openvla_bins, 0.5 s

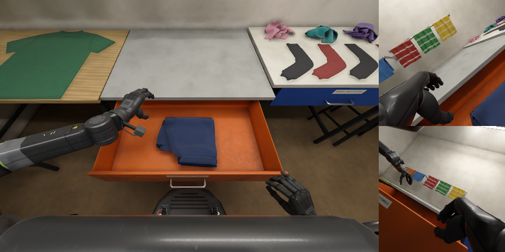R 287 210 489, -43 -32 85, -18 -89 -43, 15, tips 16 28 125, 21 58 126, 4 59 125, -12 59 122, -27 91 109. L -171 -82 582, 21 3 98, -21 98 2, 70, tips 15 -5 124, 21 -89 125, 4 -89 125, -13 -90 122, -27 -88 109. Base. Head 0 54. Camera 695, 0 -52 -85

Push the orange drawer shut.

127 149 157 133 128 133 0 128 134 128 128 124 128 128 123 128 128 123 128 128 128 128 128 128 128 128 128 128 185 128 128 128 128 128 128 128 128 128 128 128 128 128 128 128 128 128 128 128 128
